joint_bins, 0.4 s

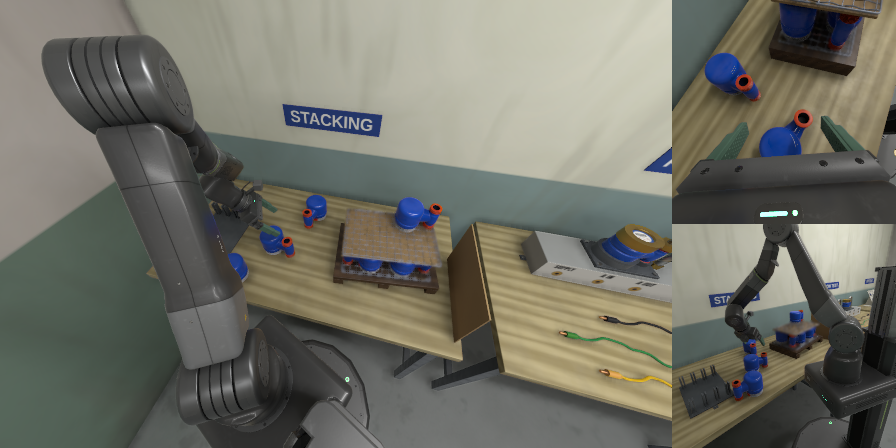R joints 39 40 90 137 -58 116, 363 -350 166, -36 -45 -82, -78 63 0, 104. Torso joints 443. Base. Head -53 49. Camera -122 -64 751, 39 -52 -76, -80 -60 0

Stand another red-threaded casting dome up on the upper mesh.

109 146 117 135 122 148 241 128 128 128 128 128 128
